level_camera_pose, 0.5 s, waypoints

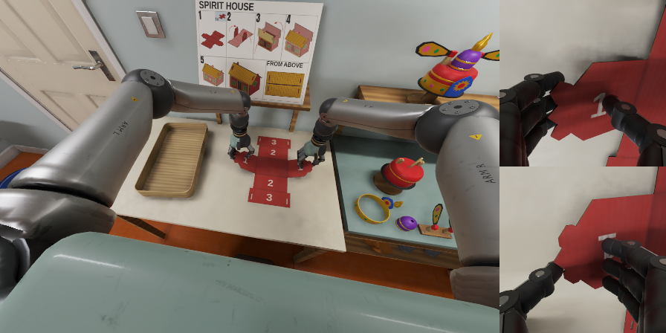R 278 648 471, -1 100 0, -99 -1 13, 40, tips 0 -30 145, 23 28 146, 0 28 147, -23 28 147. L -42 648 518, 0 100 -1, 99 0 -13, 40, tips 0 30 145, 23 -27 146, 0 -27 146, -23 -28 147. Base. Camera 703, 0 82 57, 100 0 0
R570662368499600500401499513040t500500500i500500500m500500500r500500500 L490662379500600499599500487040t500500500i500500500m500500500r500500500 B500500500

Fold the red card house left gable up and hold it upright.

R564658368507600499401507513039i500499500 L489658379493600500599507487039m500501501
